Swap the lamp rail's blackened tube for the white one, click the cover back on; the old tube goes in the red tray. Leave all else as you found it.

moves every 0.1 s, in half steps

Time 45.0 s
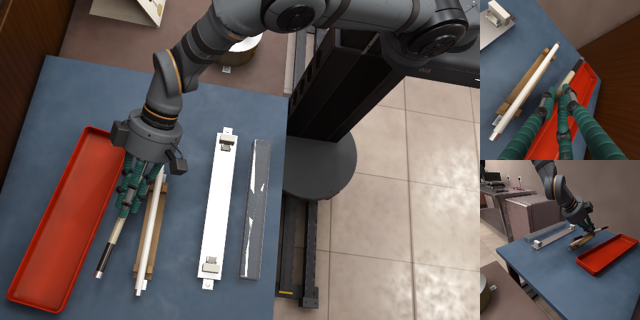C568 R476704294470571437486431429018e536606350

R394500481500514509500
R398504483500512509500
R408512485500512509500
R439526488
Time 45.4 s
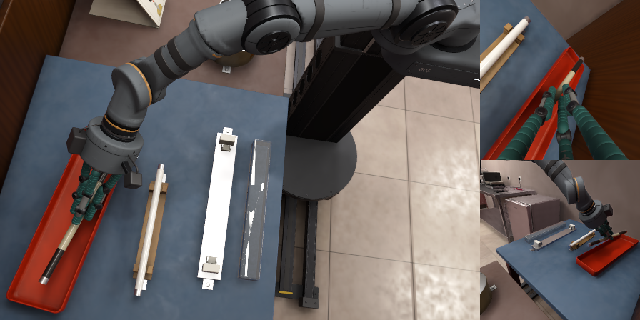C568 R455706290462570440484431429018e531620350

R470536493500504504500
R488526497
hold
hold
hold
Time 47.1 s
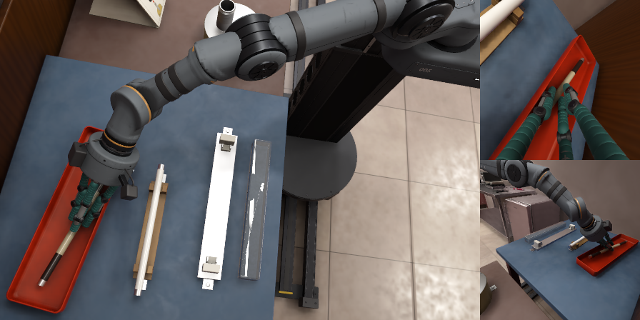C568 R453720290460570440484431430025e531641351

hold
hold
hold
R500496500
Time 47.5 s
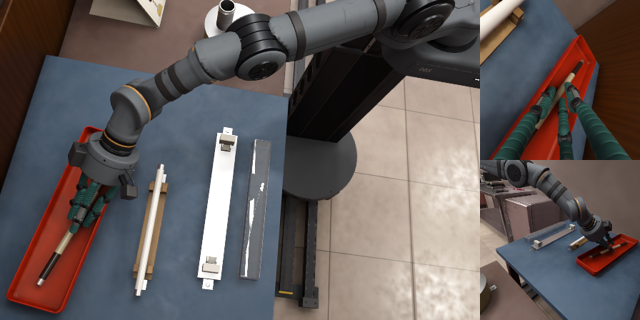C568 R453720290460570440484431430029e531641351

R498484499
R499466497
R501454498
R511448500500498500510
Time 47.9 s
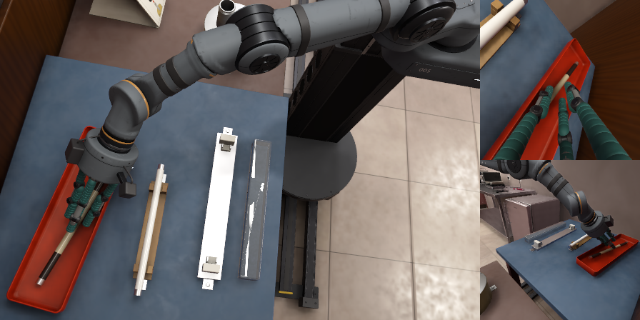C568 R453714290460570440484431430030e531632350

R527446499499494497500
R549456498497488492500
R574480496494482489500e501444512
R592496495493478486500e503454512
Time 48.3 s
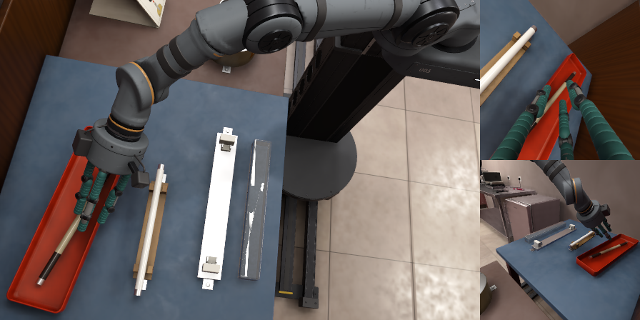C568 R463705289468570436487430430040e531617350

R596502495493476486500e501466512
R595502494493476486500
R592502495493478486500
R573510498494482489500
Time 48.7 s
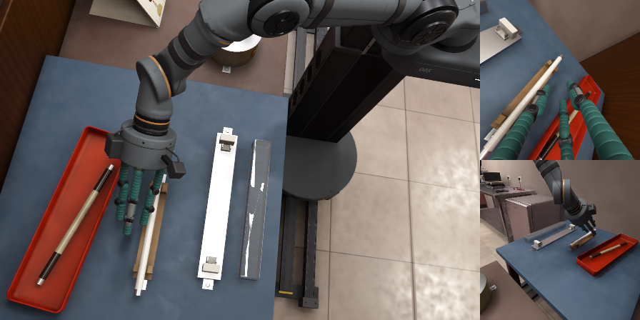C568 R483705288485568429491427432040e532611352

R542524499497488492500
R520526500498494495500
R506514501
hold
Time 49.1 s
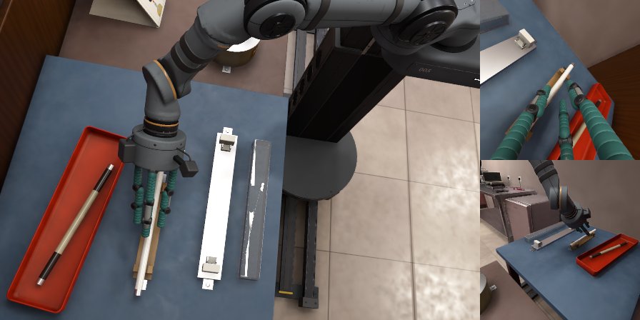C568 R489709288491567427492426433040e531613353

R500500500
hold
R501506498
R503516499
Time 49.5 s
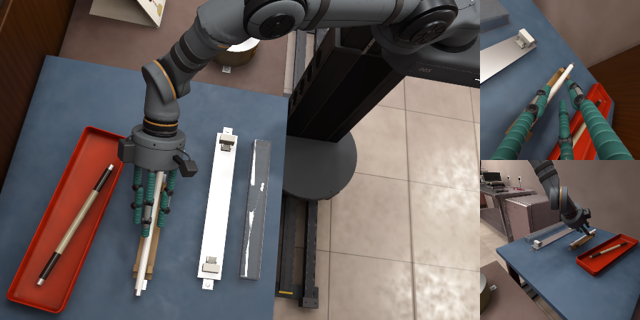C568 R489710288492567427492426433040e531614353

R502528501
R500538500
R498536499500500500473
R500522500
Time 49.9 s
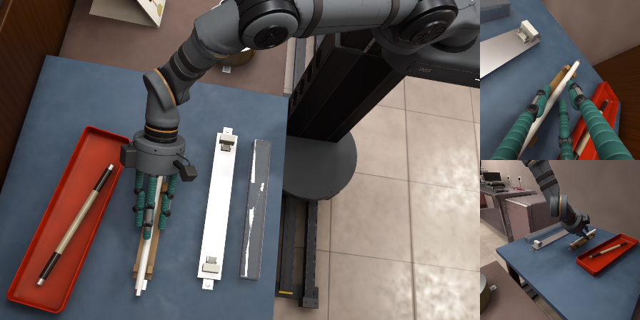C568 R489717288492567426492426433039e530620352

hold
R500500500
hold
hold
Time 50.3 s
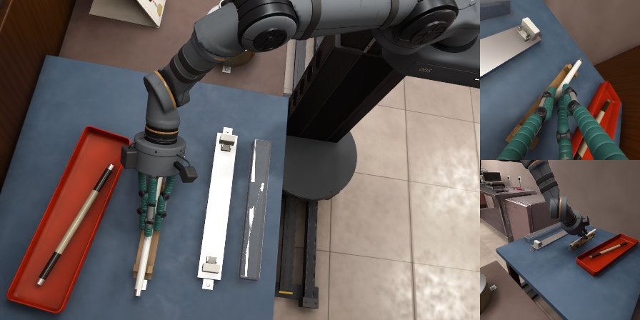C568 R490718288492567427492426433019e530621352

hold
hold
R497480501500500500505
R501460503
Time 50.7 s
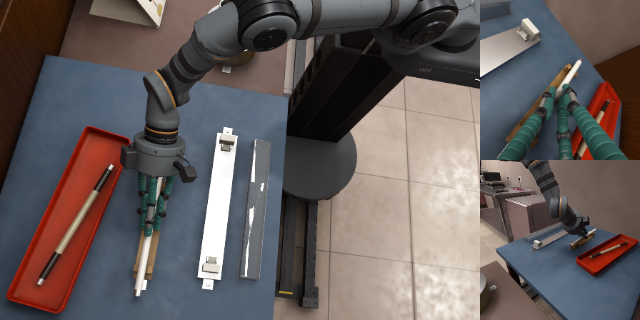C568 R489716288492567426492426433018e530620352

R520448509
R541446516
R566464525503500499500
R587490535
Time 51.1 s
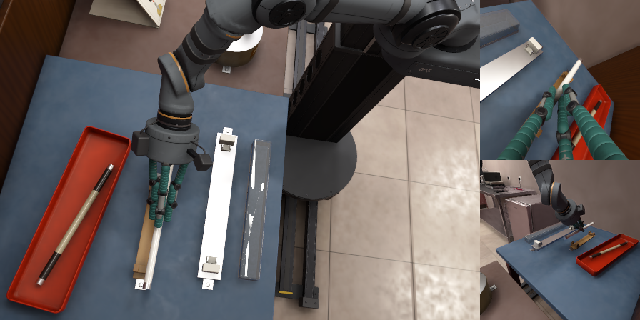C568 R497706292491568427492427432018e534605353

R597502539503498499500
R597502539
R595502538503496497500
R587506535
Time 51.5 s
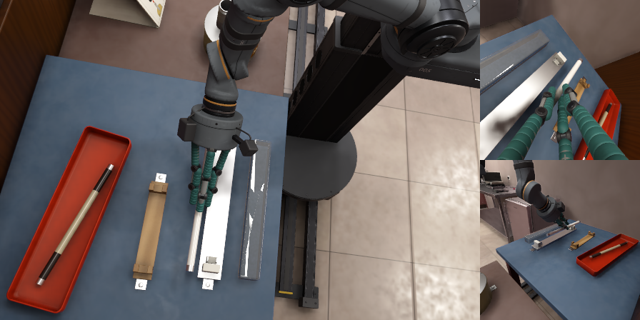C568 R518706300491569429493428431018e539597356

R561518525502498496500
R536528514
R515522505
hold
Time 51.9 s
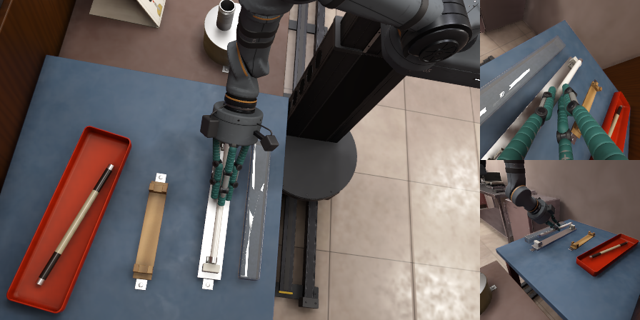C568 R527710304493570429492428431018e539599358

R500502500502500501500
hold
hold
R500502504
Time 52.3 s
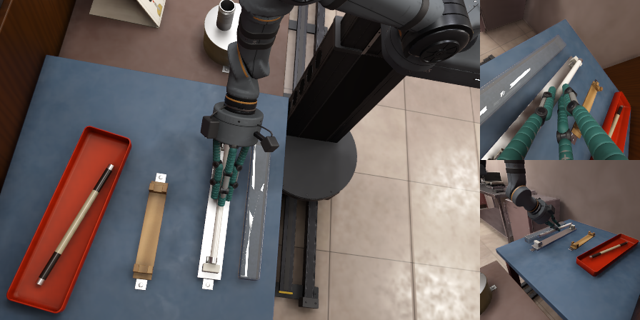C568 R527710304492570429492429430018e539599357

R499506506498498499500
R500510504
R500512500e488512501
R500514496e486510496
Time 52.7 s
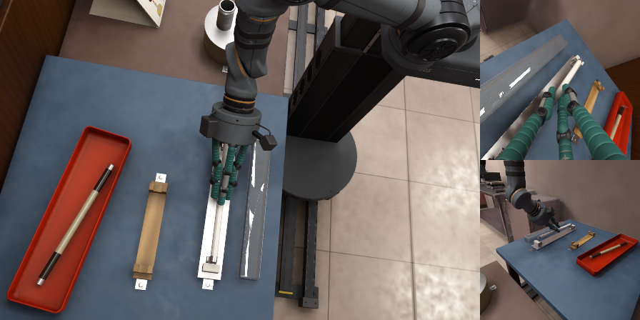C568 R527712305493570429493428431018e538602359

R500512496e495514496
R499512497497500501500e497516501
R500514500496500500500
R501516503496502500500
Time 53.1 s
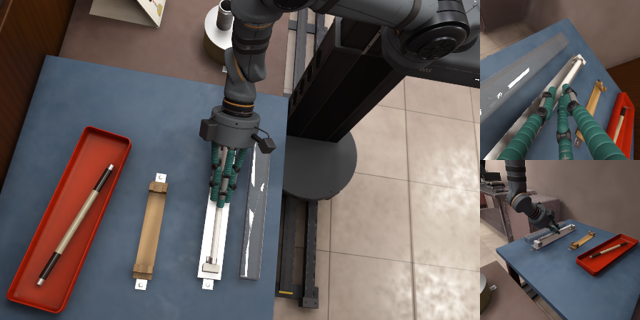C568 R527715304493568427493427432018e536605359

R501514503496502500500
R500512500497500501500
R500510500
hold
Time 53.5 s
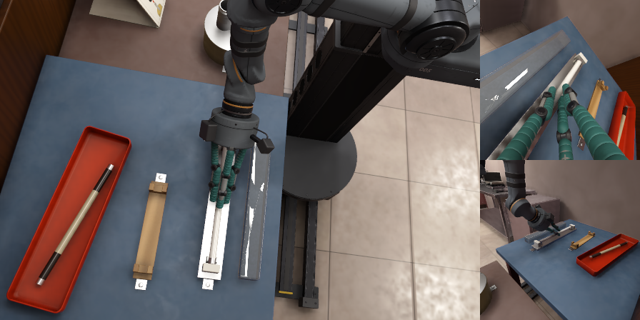C568 R527717304492567426493426434018e535609360

hold
R500512500500500500490
R500518500
R500528500
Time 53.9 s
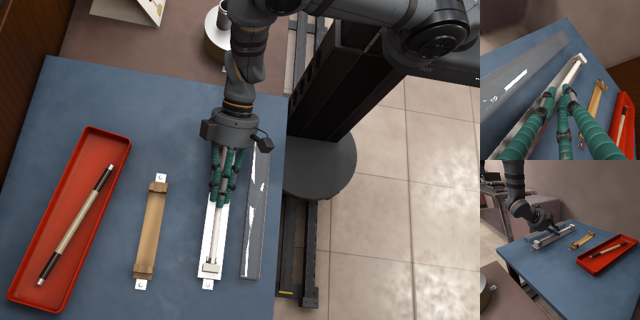C568 R527717304492566425493425435018e534610360

R500534500
R501536498
hold
R501524498
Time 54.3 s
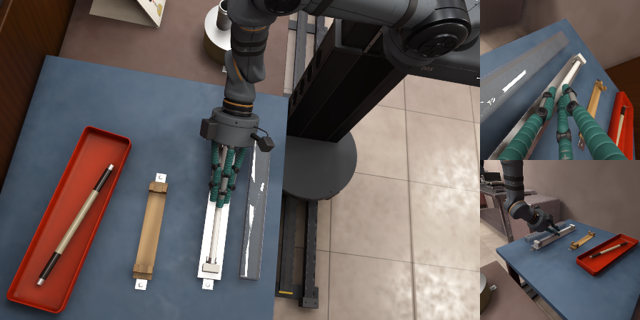C568 R527717304492564424493423436017e534611361

R501512498507498499506
R501504498
R500496500
hold
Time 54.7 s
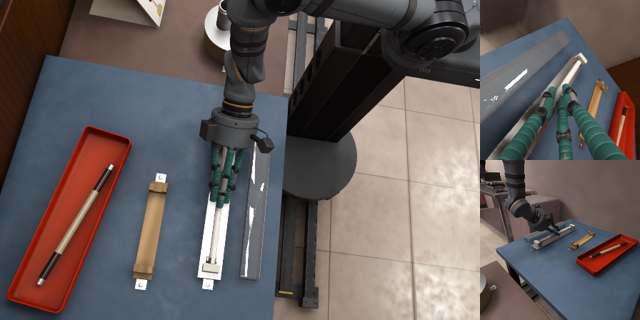C568 R527717304493567426493425434018e535609360

R500496500
R500496500500500500500
hold
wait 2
R500496500500500500512
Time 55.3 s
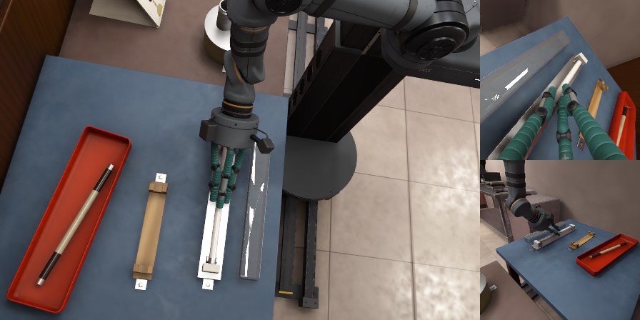C568 R527717304493567426493426433018e535609360

hold
hold
hold
hold
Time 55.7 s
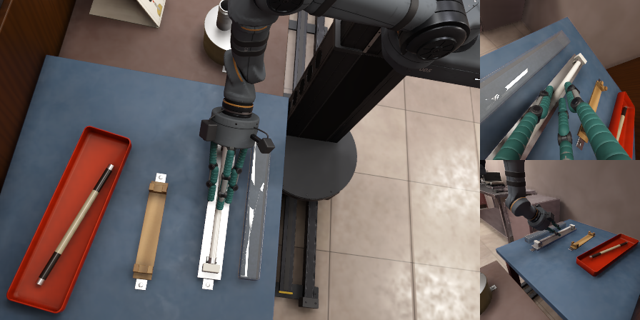C568 R527717304493567426493426433030e535608360

hold
R500488500500500500540
R500468500500500500540
R507454499500500500540
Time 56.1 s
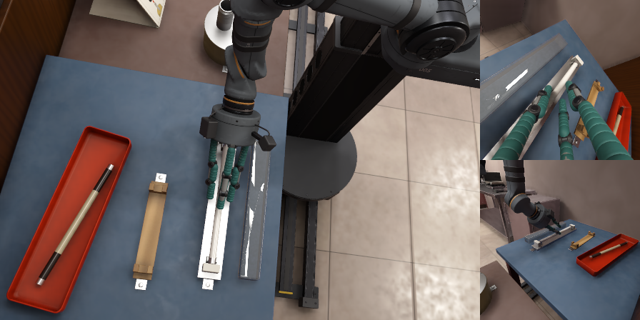C568 R527712304492567426493426433039e536605360

R519446496502500501538
R537456490504500500500
R560480483505500498500
R573498480507500499500
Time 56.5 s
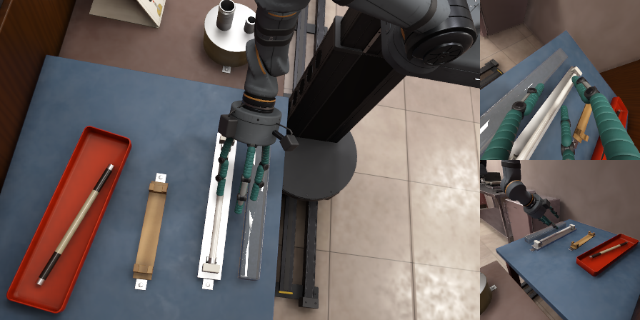C568 R537705302492570429492428431074e543594356

R571502479507500499500
R555508485505500498500e513498471
R532518492504500500500
R514520498
